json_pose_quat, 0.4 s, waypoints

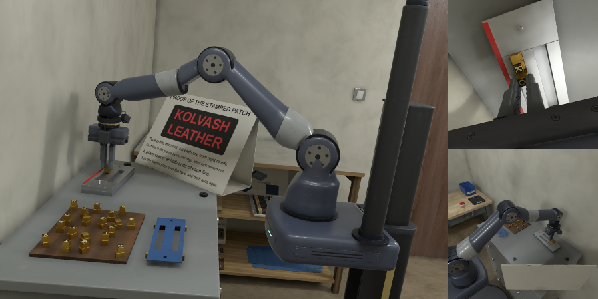R 677 -149 1001, 0 0 -100, -100 9 0, 11. Base. Camera 377 1059 1379, -5 -97 -23, -99 2 11
{"arm": {"position": [0.677, -0.149, 1.001], "rotation": [0.001, -0.674, 0.739, -0.001], "gripper": 0.011}, "base": [0.000, 0.000, 0.000]}

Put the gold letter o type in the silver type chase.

{"arm": {"position": [0.677, -0.151, 0.990], "rotation": [0.002, -0.675, 0.738, -0.001], "gripper": 0.007}}
